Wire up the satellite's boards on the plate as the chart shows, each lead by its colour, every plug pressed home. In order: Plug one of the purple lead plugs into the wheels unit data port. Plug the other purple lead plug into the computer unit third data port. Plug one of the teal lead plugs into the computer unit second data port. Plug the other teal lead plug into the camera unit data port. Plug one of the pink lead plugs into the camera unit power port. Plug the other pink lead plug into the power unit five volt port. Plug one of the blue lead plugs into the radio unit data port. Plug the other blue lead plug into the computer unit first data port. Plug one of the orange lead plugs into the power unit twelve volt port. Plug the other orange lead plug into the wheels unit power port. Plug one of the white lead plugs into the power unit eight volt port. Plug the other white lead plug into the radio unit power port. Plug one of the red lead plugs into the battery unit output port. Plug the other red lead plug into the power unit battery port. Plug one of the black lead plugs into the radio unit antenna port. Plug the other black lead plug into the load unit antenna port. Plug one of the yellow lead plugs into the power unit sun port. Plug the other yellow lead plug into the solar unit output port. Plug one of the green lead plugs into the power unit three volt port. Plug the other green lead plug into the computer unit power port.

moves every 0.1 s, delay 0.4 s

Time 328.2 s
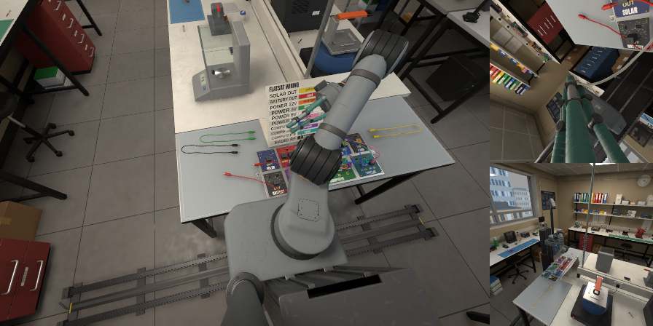C562 R549643365418539458535592517016e584573361

R542511517505513475500e487483485
R538511512504512474500
R537510508503511473500
R534509506501510473500
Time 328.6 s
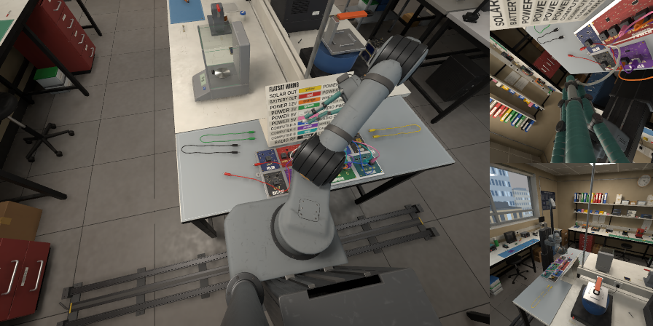C562 R569648380423562483561579513016e593573355

R531508504500508473500
R528508502499507472500
R526507501499507472500
R523506499498506472500
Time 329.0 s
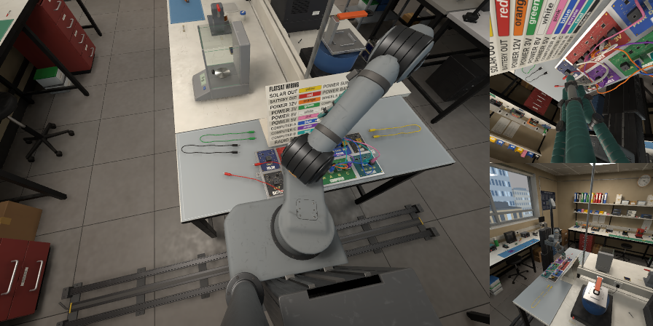C562 R584651384446584497584554505016e586565349

R521505497497505472500
R519505497497504472500
R516506496496504472500
R514514495496504472500
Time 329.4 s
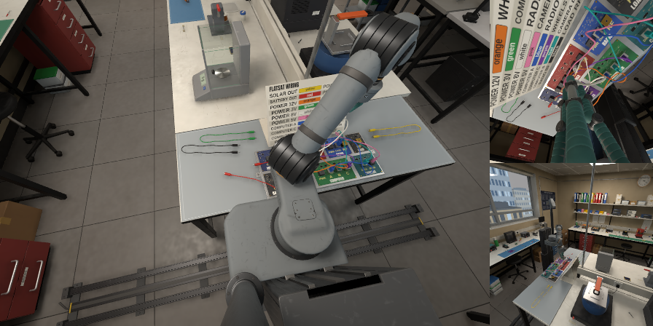C562 R596655385482598501598518494016e572558346

R512525495496503473500
R509542497497501479500
R506555499497500485500
R503555500498500491500
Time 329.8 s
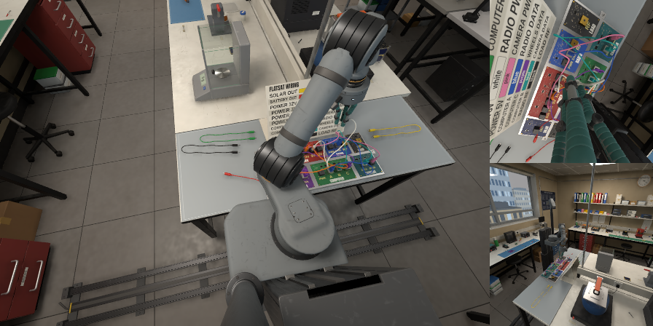C562 R605658382527596496595473486016e557556345

R501548500500500495500e497542509
R500536499
R500525499
R500514500
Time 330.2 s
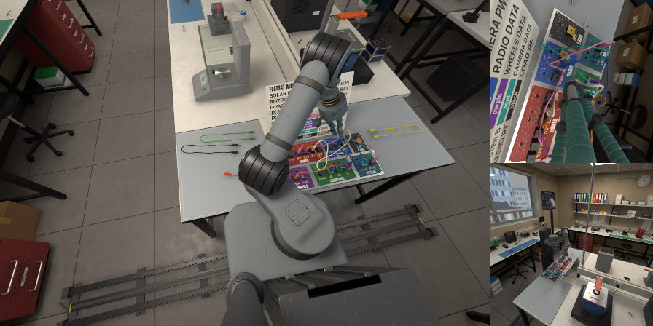C562 R609677381551585490584448486016e550570352

hold
hold
hold
hold
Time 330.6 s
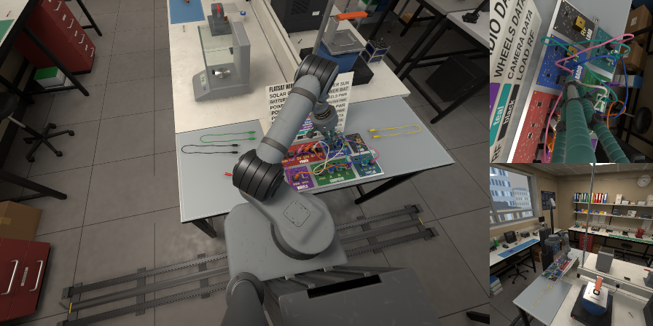C562 R609691381554584491583445485016e550584356

hold
hold
hold
hold
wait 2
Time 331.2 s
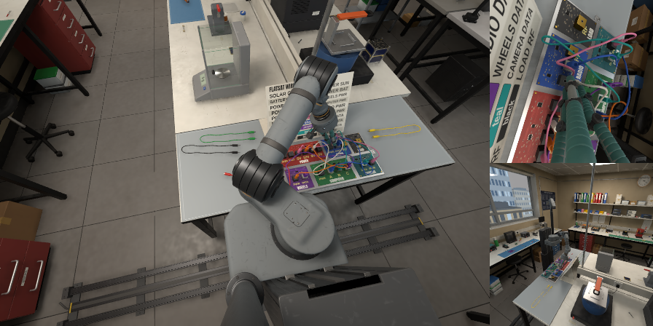C562 R609692381554584491583446485016e550585355

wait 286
R500502503499500499490
R499503505499500498500
R499504504
R499504501
R500504499
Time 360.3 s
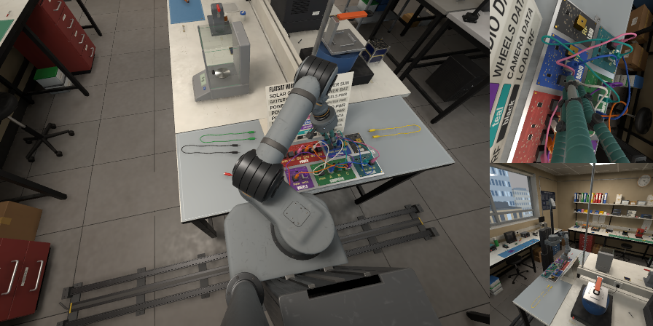C562 R609692381554584491583446485016e550585356

R500504499
R500505500
R500505500
R500506500
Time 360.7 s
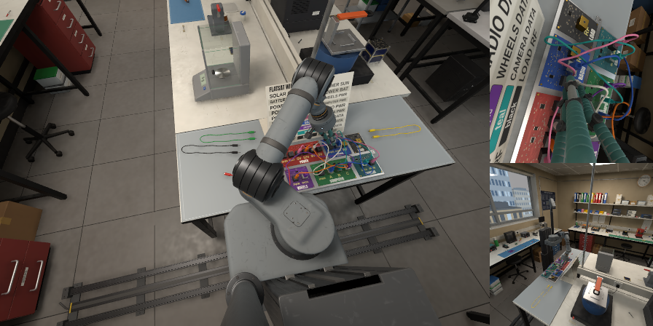C562 R609693382555583490582444486015e549587357

R499507500
R499508500
R499509500
R499510500
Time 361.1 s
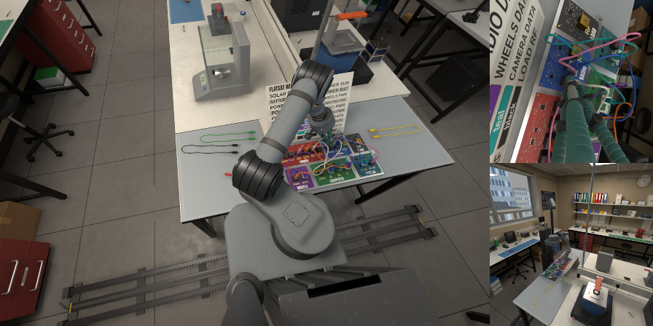C562 R609695382556583490581444486015e549589357

R500512500
R500509500
hold
hold
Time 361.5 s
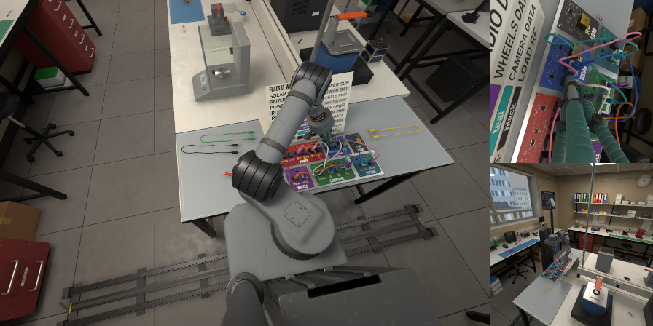C562 R609695383557582490581443485015e549590358

hold
hold
R501501501500500500500
hold
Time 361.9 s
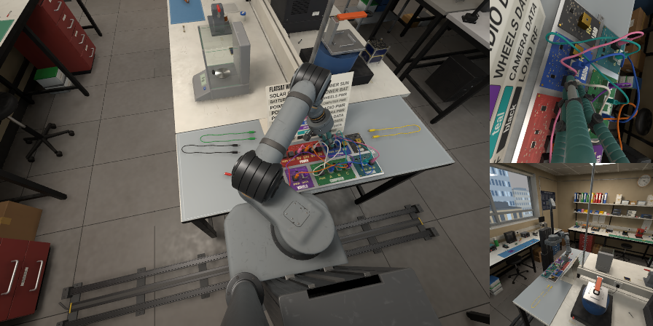C562 R609696383557582490581443485015e549591358

hold
hold
hold
hold
hold
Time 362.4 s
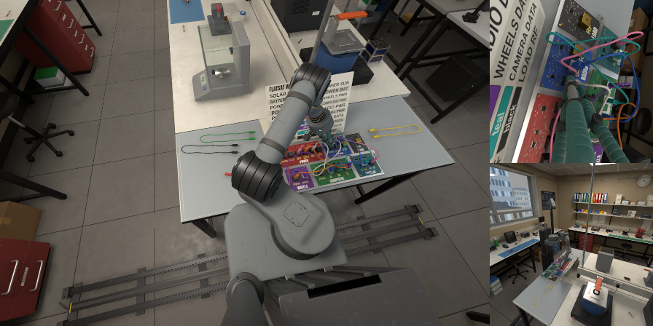C562 R609696382557582490580442485015e548591358

R500505501500500501500
R500508500500499502500
R500509500
hold
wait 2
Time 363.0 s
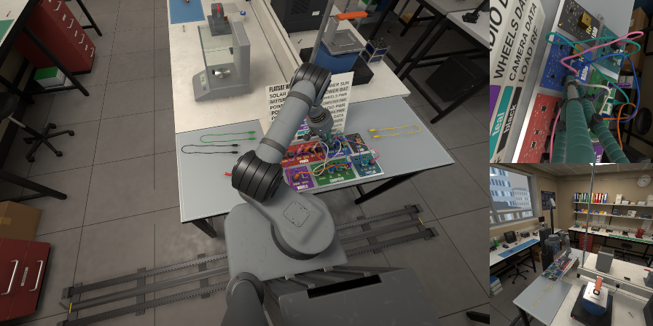C562 R609696383557582490580443485015e549591358

R500504500
R501501501
R501500501
R501500501500500501500
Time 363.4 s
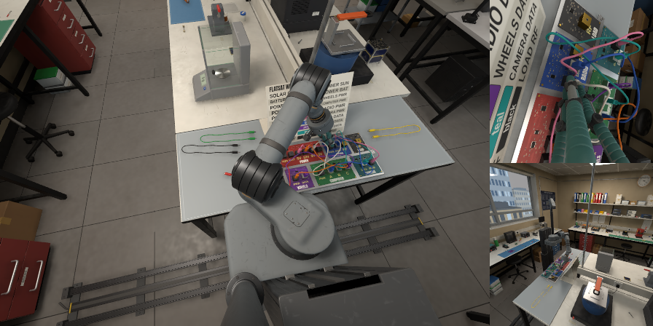C562 R609696383557582491581442486015e549591358

hold
R500500500
hold
hold
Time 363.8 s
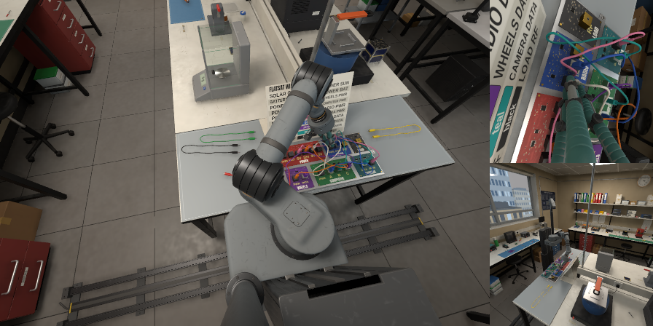C562 R609696382555583490582444486015e549590358

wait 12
R500500501500500500512
hold
hold
hold
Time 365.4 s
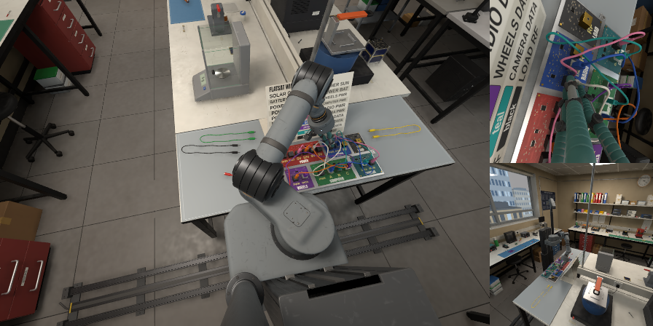C562 R609696382555583490582444486015e549590358

R500500500
R499497500
R495493501
R489488502
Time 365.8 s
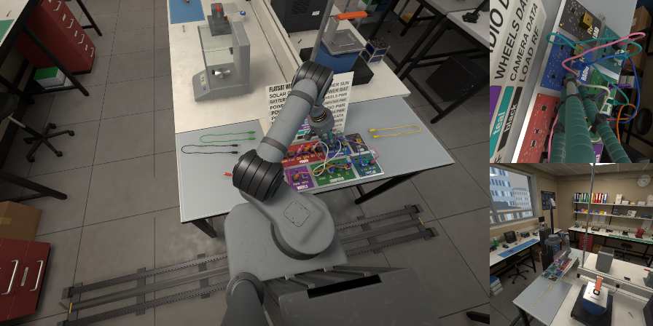C562 R609696382555583490582444486027e549590358

R484483503
R480480503
R482474503
R489465502
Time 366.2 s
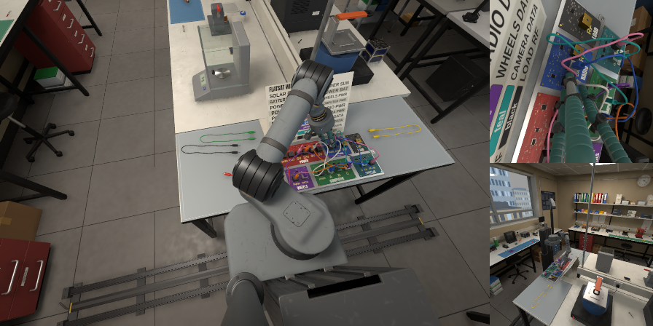C562 R608695382555583490582444486027e549588357

R493456500500500503500
R492449497501500507500
R487455493501500513500
R481474488502501521500
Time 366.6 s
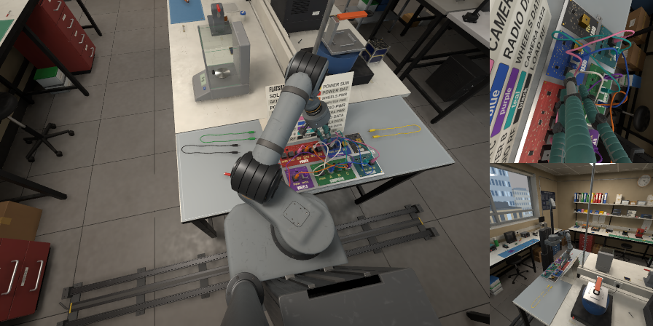C562 R600686384555583491582444486027e542581356

R478490485503501526500
R477497485504500527500
R475499484505499528500
R472499482505500529500
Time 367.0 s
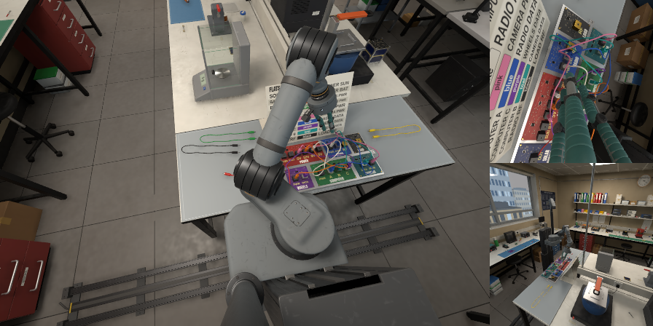C562 R596668383549587493585450486027e540563349

R473499483505500527500
R477500486504500524500
R481501488503500520500
R485501491502500515500
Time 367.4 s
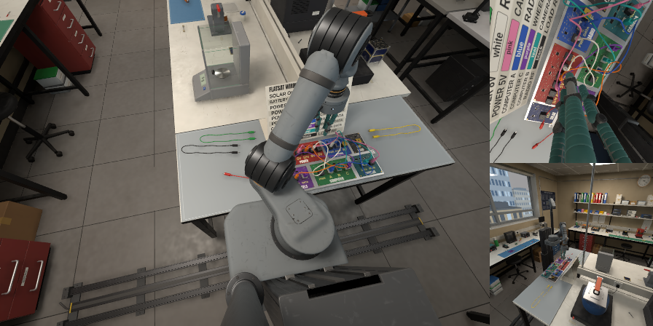C562 R585663376511599498598489485027e549554341

R490500494501500510500e510505498
hold
hold
hold
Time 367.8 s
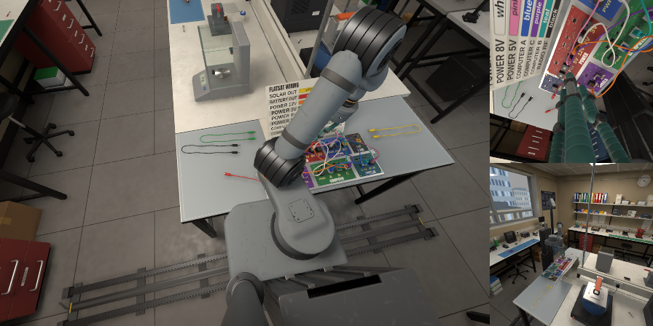C562 R574663369476597503596524486027e560552337

hold
B500503500
B500513500
B499527500
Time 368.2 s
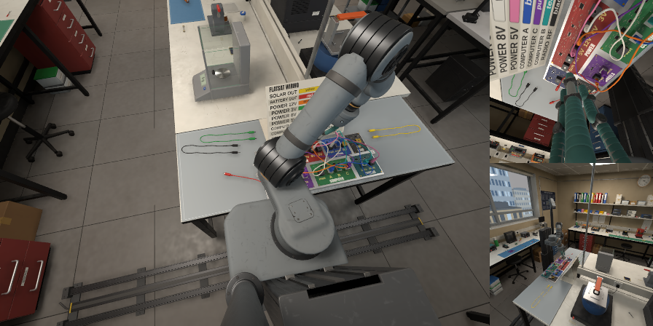C562 R572663368468595504594532486027e563554337

B498541500
B498552500
B498558500
B498559501
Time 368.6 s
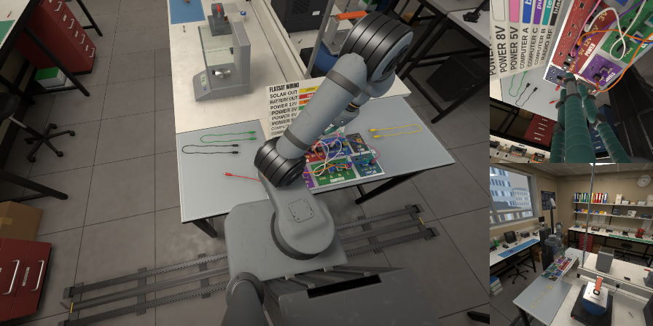C562 R571664368468595504594533486027e561554337

B498555501
B498546500
B498534500
B499520500
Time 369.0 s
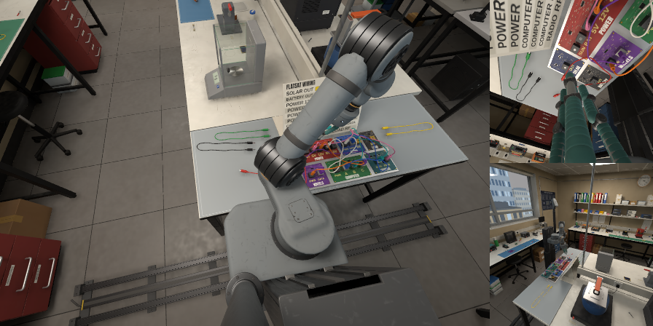C562 R572663368468595504594532486027e563554337

hold
hold
hold
hold
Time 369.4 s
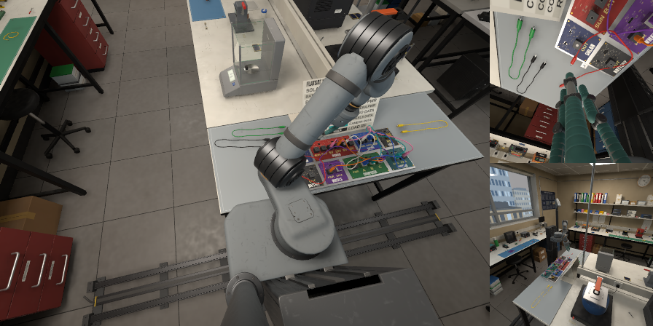C562 R572663368469595504594532486027e564554337

hold
hold
hold
hold
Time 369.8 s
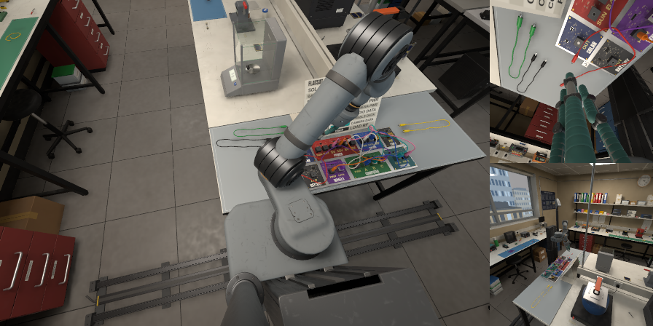C562 R572664368468595504594532486027e562554337

R496500497501500504500
R491500495501500508500
R487500491502500512500
R483501489502500515500
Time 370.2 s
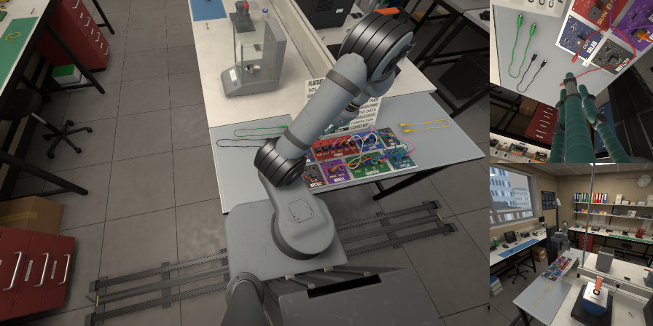C562 R572663368468595504594532486027e563554337

R478501486503500519500
R475501484504500522500
R473505483504500524500
R473512483503500524500
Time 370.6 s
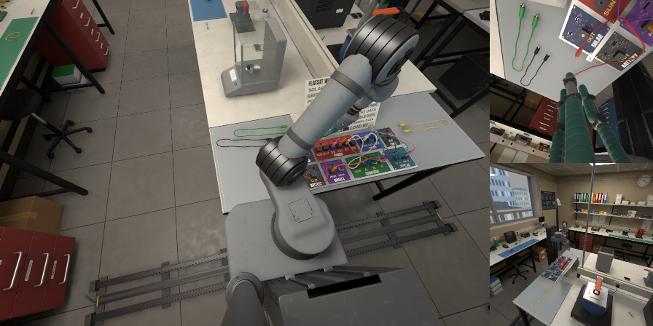C562 R569663366458591506590542487027e567555336

R474525484503499522500
R477538486503499519500
R482547490502500514500
R486550492501500509500
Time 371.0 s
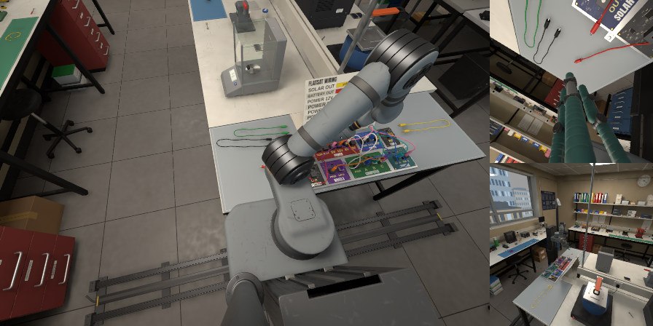C562 R558665359433573510573568490027e580562336

R489546495500500504500
R490538497500500502500
R493529499
R495521500
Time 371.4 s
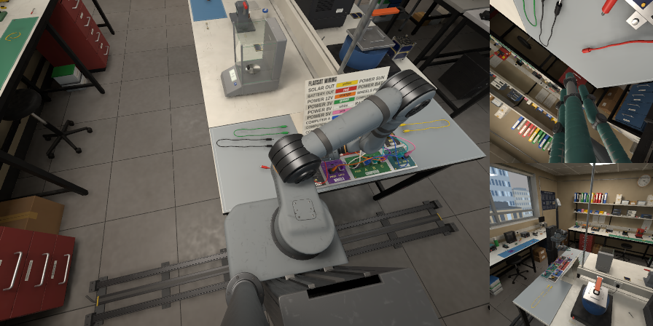C562 R548680353414550512550587494027e599586338

R497511500
hold
hold
hold
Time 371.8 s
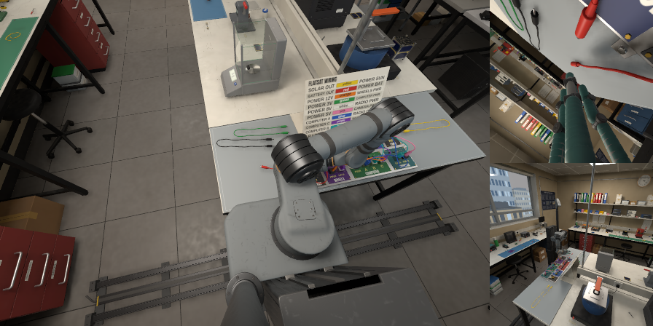C562 R544697352411544511544590494027e604606340

R488504503500502500500
R476508505500505500500
R473510505500505500500
R477510504500504500500
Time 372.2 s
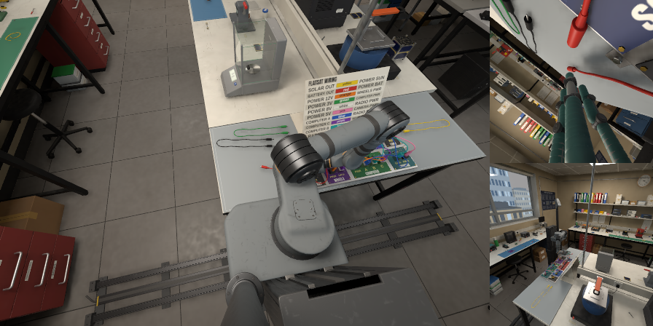C562 R544700352412545512545589494027e604608340

R485509504500503500500
R492508502
R497507501500501499500
R499506500
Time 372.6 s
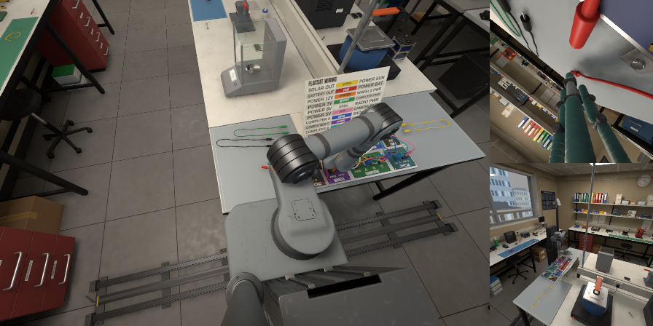C562 R536702353412545516544589492027e600611341

hold
hold
R500503500500500500483
hold
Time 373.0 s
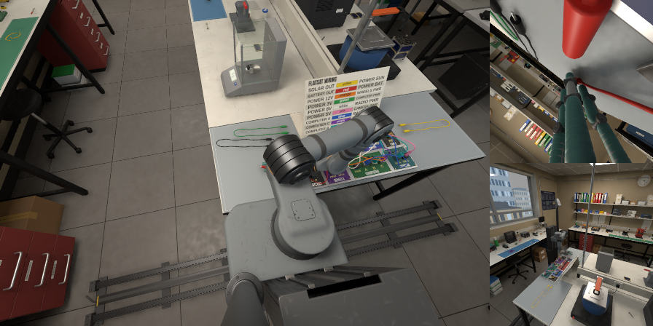C562 R531706354413545519544589491027e598614341

R499504500
R499503499
hold
hold
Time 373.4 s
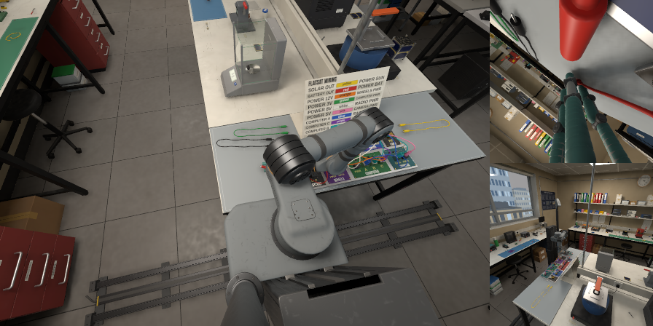C562 R531706355413545519544589491027e598615341

hold
hold
R499501500499499500504
hold
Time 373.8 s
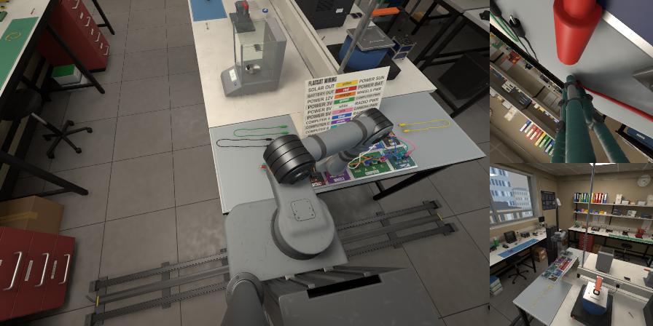C562 R531707355413545520544589491016e598616341

hold
hold
hold
hold
hold
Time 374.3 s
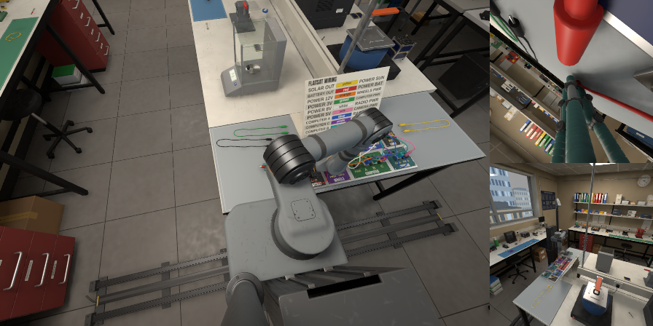C562 R531707355413545519544589491016e598616341

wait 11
R500492500
R500481501500500499500
R501468502
R501459504
R502449508500501501500
R504442512499501500500
R506439513499501499500
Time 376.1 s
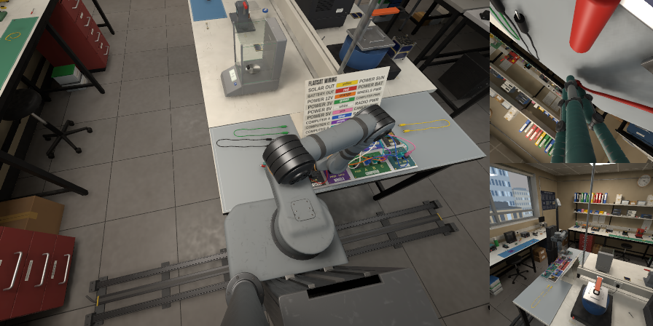C562 R531703355413546519545589490016e597611341

R507439515500502499500
R510441517499503498500e469445490
R515443519498504495500e462446486
R522450521496507489500
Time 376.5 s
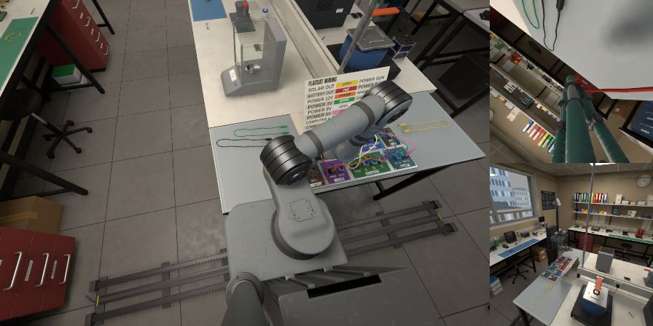C562 R532682358415548520547588489016e592588341

R529460521494510484500
R533474515493511481500
R533486508491511479500
R532495500490511478500
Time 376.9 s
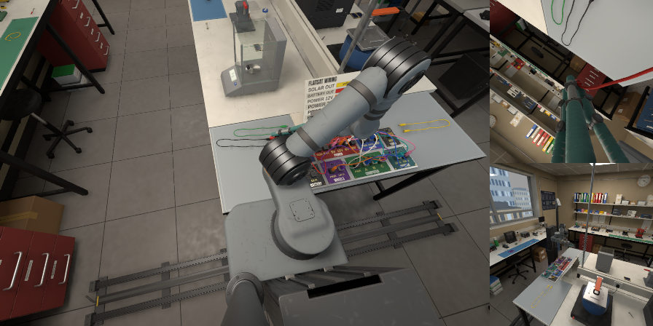C562 R537656365420555523553584485016e577562336

R529501494489511478500
R528505488487511478500
R527508485486511478500
R526511483485510478500
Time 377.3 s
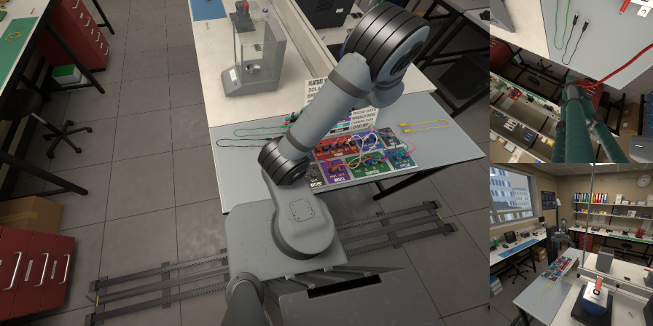C562 R550644371442577526570564467016e558546328

R525513481484510479500
R524514479484510480500
R524514478483510480500
R523515476482511481500
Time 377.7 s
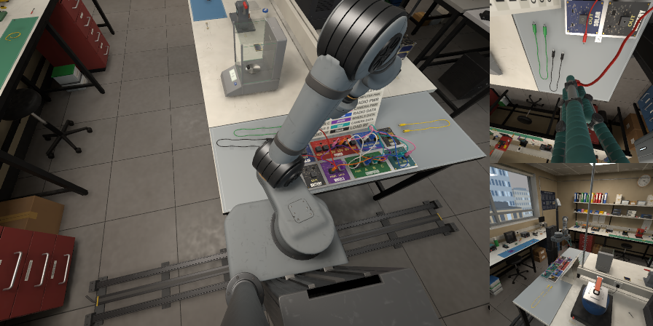C562 R562645367474595518578531446015e545542323

R522517476482511482500
R520526476483511484500
R517536477484510487500
R512549483489506491500
